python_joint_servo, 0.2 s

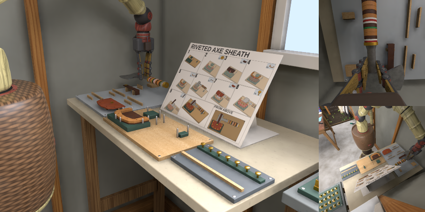R joints -20 47 20 59 0 54 113, 741 257 78, 1 0 -100, -100 6 0, 22. Torso joints 284. Base. Camera -28 -859 371, 58 75 -32, 79 -61 0
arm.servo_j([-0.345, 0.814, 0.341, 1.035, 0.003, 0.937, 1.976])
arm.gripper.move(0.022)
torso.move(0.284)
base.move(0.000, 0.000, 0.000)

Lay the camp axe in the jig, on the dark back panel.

arm.servo_j([-0.373, 0.677, 0.411, 1.188, 0.005, 0.865, 2.001])
arm.gripper.move(0.000)
